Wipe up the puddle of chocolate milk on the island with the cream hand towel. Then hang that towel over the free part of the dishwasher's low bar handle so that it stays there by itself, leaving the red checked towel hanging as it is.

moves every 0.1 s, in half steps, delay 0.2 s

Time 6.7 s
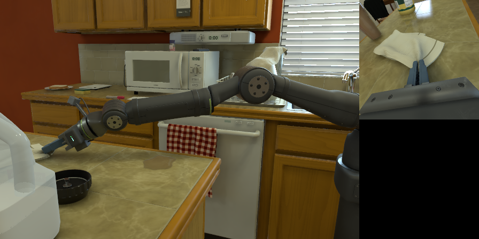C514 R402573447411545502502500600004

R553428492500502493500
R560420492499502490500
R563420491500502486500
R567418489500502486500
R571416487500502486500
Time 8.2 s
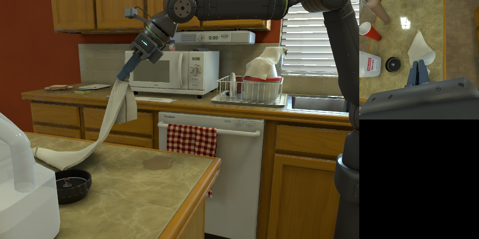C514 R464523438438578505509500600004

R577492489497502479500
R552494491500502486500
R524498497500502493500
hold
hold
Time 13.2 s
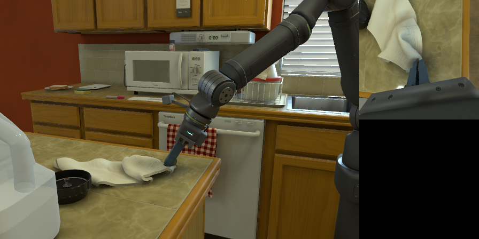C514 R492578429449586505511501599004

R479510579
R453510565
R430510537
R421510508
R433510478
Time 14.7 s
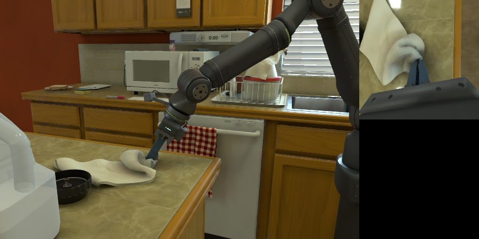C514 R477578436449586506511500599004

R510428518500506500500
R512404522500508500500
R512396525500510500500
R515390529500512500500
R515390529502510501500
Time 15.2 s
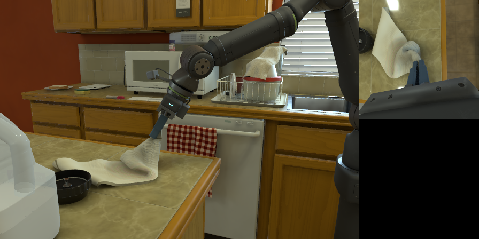C514 R480558441450587508517500599004

R515388532502510501500
R515390532500512500500
R519392537501514498500
R521394540501514498500
R525400550500514500500
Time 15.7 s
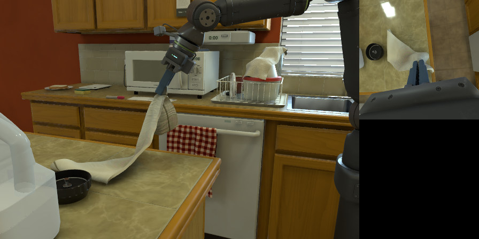C514 R484529449451586513526500596004

R531402559502516501500
R537410568502518501500
R540420574502520501500
R543434584500522500500
R548442591500524500500
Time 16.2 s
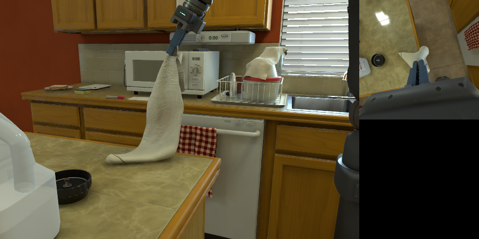C514 R493505465453586521540500592004

R551456596502526501500
R553466597503526499500
R554478600503524499500
R555486606502524501500
R556496604500526500500
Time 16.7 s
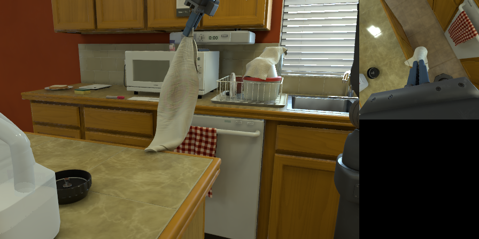C514 R506494491458586531559499581004

R555502601501526498500
R558504605503526499500
R557506602502524501500
R558506605502524501500
R557504602502524501500
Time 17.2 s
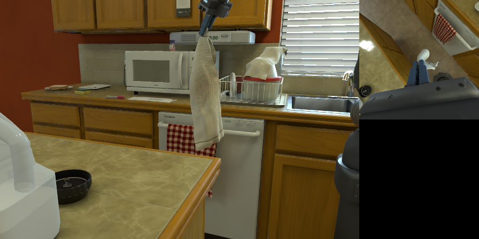C514 R521494518466585539575500566004

R555506601503526499500
R558506605503526499500
R557506602500524500500
R557504602500524500500
R556504604503526499500
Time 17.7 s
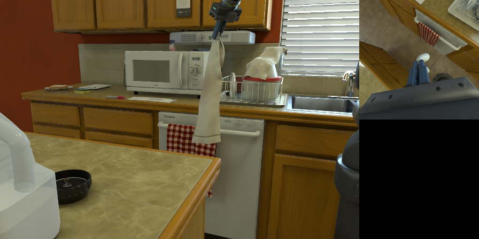C514 R536495546475585546588500548004

R555506601503526499500
R557506602502526501500
R559506603502524501500
R557506602502524501500
R554504596503524499500
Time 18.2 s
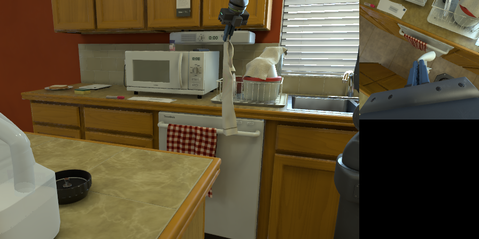C514 R551497573485584551596500528004

R548504584503522499500
R537504568500516500500
R527502549500512500500
R520502532500508500500
R511500517503506499500
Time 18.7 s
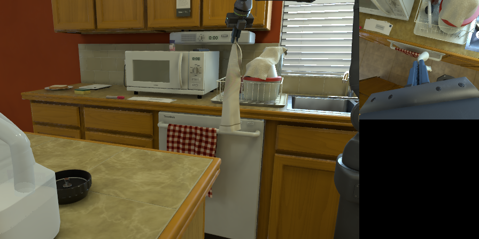C514 R562498593493584553599500512004

hold
hold
hold
hold
hold
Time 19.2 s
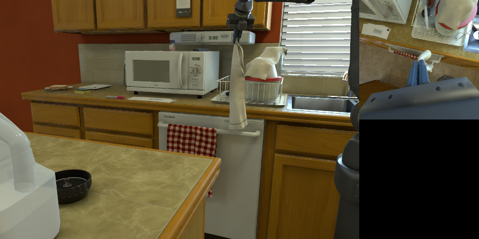C514 R563498595495584554600500510004

hold
hold
hold
hold
hold
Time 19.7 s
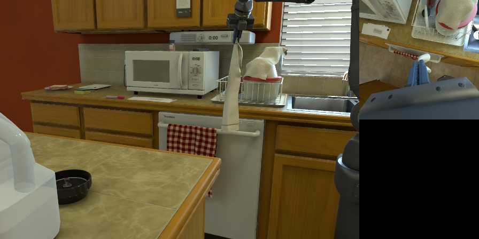C514 R563498595495584554600500510004

hold
hold
hold
hold
hold
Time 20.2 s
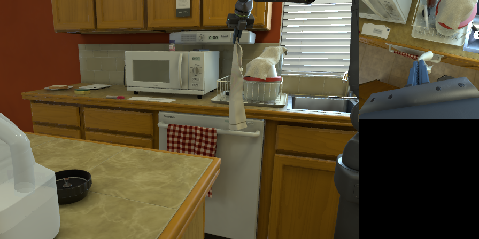C514 R563498595495584554600500510004

hold
hold
hold
hold
hold
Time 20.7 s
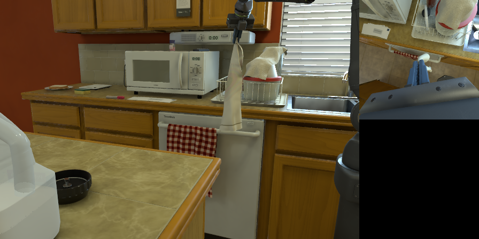C514 R563498595495584554600500510004

hold
hold
hold
hold
hold
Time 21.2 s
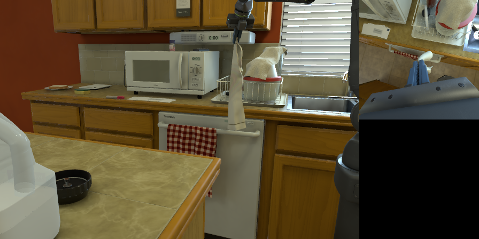C514 R563498595495584554600500510004

hold
hold
hold
hold
hold
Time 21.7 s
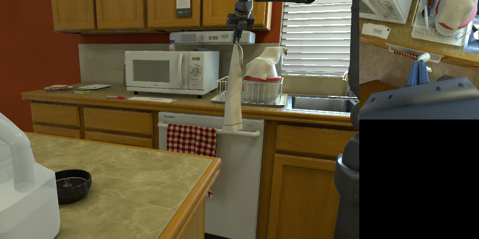C514 R563498595495584554600500510004

hold
hold
hold
hold
hold
